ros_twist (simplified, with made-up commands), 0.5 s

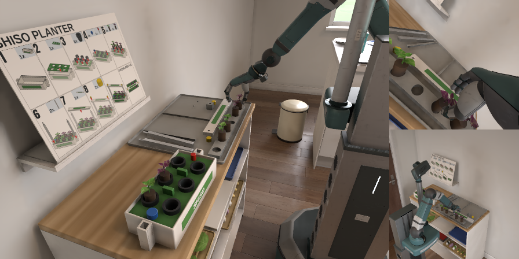R 27 565 957, 0 9 -100, -3 100 9, 45, tips 15 17 124, 21 76 125, 4 77 126. Base. Camera -1037 338 1438, 80 33 -51, 36 -93 -4

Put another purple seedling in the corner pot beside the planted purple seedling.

twist: {linear: {x: -0.002, y: 0.001, z: -0.066}, angular: {x: 0.00, y: 0.00, z: 0.00}}
gripper: {position: 0.034}
thumb: {thumb_x: 0.000, thumb_y: 0.012, thumb_z: 0.000}
index: {index_x: 0.000, index_y: -0.012, index_z: 0.000}
middle: {middle_x: 0.000, middle_y: -0.012, middle_z: 0.000}
cmd_vel: {linear: {x: 0.000, y: 0.000}, angular: {z: 0.000}}
